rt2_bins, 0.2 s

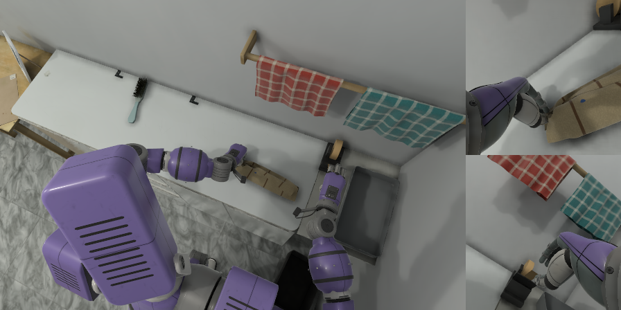R 530 -305 947, 64 -1 -77, 77 -1 64, 26, tips 15 26 124, 21 67 125, 4 67 125, -13 68 122. L 508 31 813, 6 0 -100, -100 1 -6, 1, tips 15 -38 125, 21 -54 126, 4 -53 126, -13 -54 122. Base. Camera 144 -190 1965, 30 21 -93, 39 -92 -8

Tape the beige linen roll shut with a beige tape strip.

0 128 128 128 128 128 128 186 128 128 128 128 128 128 128 128 128 128 128 128 128 128 127 129 125 128 255 128 126 128 128 132 127 128 131 128 128 131 128 128 128 128
